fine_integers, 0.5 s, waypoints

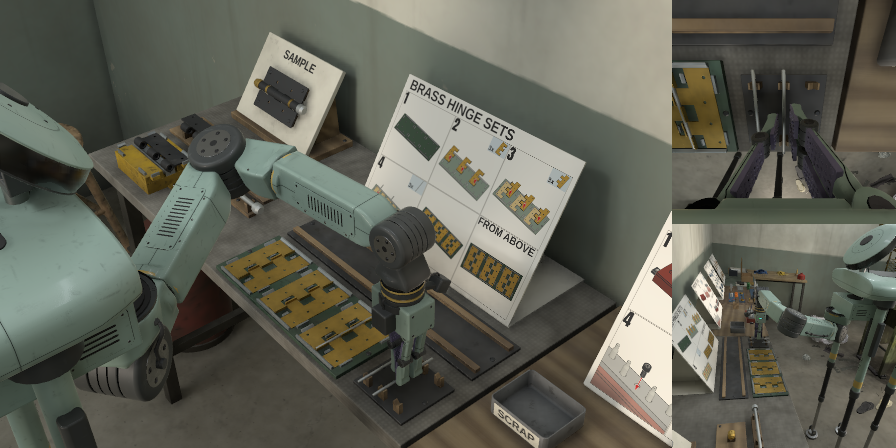R 587 -181 48, 0 0 -100, -2 -100 0, 14. Camera -57 -908 1025, 48 65 -59, 78 -62 -5
58675,-18093,4803,-31396,386,-21,1402

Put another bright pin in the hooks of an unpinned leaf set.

58699,-18107,3795,-31397,387,-29,1400
